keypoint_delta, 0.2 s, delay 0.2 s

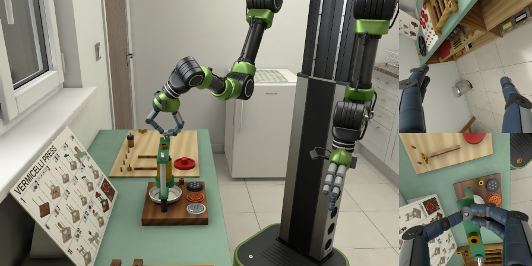R -114 448 1108, -8 100 2, 99 8 -10, 11, tips 0 -12 128, 12 16 132, -12 16 132. L 365 515 820, -34 70 -63, 33 71 62, 126, tips 0 75 145, 12 -74 147, -12 -74 147. Base. Camera 683, 0 37 93, 100 -1 0

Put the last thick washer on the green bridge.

R498505500515502499492499501t500507496i500493496m500493497 L500500500m500499500 B500500500
